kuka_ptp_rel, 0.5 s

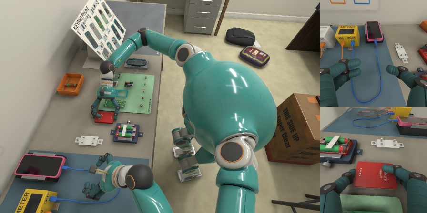R joints 68 77 -40 113 -73 44 -132, 522 -120 19, 22 76 -61, 97 -20 9, 69, tips 0 -47 146, 12 26 139, -12 53 146. L joints 89 86 -48 135 -123 62 -32, 547 166 114, 70 -31 -65, -40 -91 0, 52, tips 0 35 132, 12 -34 133, -12 -34 133. Torso joints 337. Base. Camera 362 322 725, -14 -53 -84, -98 21 3

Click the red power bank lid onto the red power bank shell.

R: PTP_REL {A1 0.86, A2 0.63, A3 0.55, A4 0.55, A5 0.47, A6 0.70, A7 1.02}
R: GRIP(51.0)
R: SET_thumb({thumb_x 0.0, thumb_y -1.1, thumb_z 0.5})
R: SET_index({index_x 0.0, index_y 0.8, index_z -1.2})
R: SET_middle({middle_x 0.0, middle_y -4.8, middle_z -1.7})
L: PTP_REL {A1 -0.02, A2 0.07, A3 0.01, A4 0.04, A5 0.01, A6 -0.05, A7 0.02}
